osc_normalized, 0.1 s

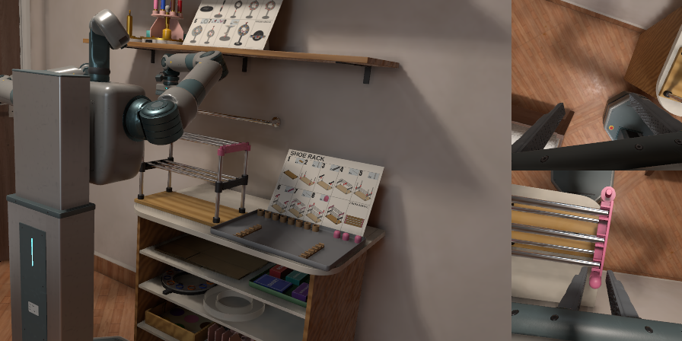R 597 179 327, 0 0 -100, 5 100 0, 37. L 419 482 260, 0 0 -100, 39 -92 0, 128. Base. Camera -956 -1132 602, 85 47 -22, 50 -86 8

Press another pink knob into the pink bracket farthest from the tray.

[-0.026, -0.026, 0.011, -0.002, -0.004, 0.014, 0.28, 0.000, 0.000, 0.000, 0.000, 0.000, 0.000, -1.00, 0.000, 0.000, 0.000]
